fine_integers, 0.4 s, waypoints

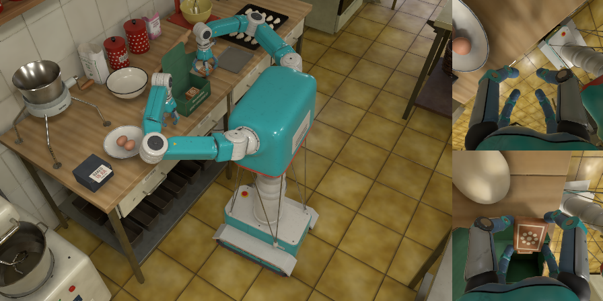R 470 -181 123, -1 0 -100, -65 76 0, 66, tips 0 -36 122, 42 0 123, 0 43 123, -44 0 123. L 398 239 168, 0 0 -100, 0 -100 0, 42, tips 0 28 123, 28 0 123, 0 -28 123, -28 0 124. Base. Camera -467 1211 1446, 33 -56 -76, -87 -49 -3
46974,-18131,12303,10855,-29407,-3,6640,0,-3632,12215,4228,0,12293,0,4348,12314,-4419,0,12305,39783,23935,16777,-31412,-63,-6,4205,0,2784,12326,2763,0,12322,0,-2761,12323,-2779,0,12355,0,0,0

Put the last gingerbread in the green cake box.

48670,-7718,11994,10625,-29551,-39,5166,0,-3277,12129,2925,100,12094,0,2767,12097,-2919,100,12104,39761,23933,16780,-31419,-62,4,4191,0,2748,12335,2770,0,12361,0,-2768,12362,-2771,0,12360,3,-1,-3
